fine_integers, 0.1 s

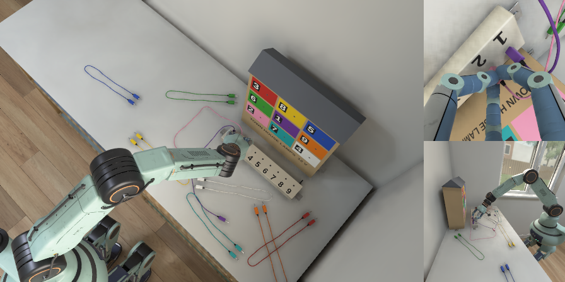R 625 -226 49, 62 13 -77, 75 17 64, 1, tips 0 -2 142, 10 4 145, -11 4 146. Base. Camera 143 -432 1284, 31 21 -92, 58 -81 1
62538,-22647,4909,16325,20349,7249,67,0,-233,14180,1036,427,14511,-1067,419,14556,0,0,0

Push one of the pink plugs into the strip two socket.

62573,-22561,4767,16355,20393,7226,249,0,454,13733,-977,-537,13159,1064,-638,13173,4,1,1
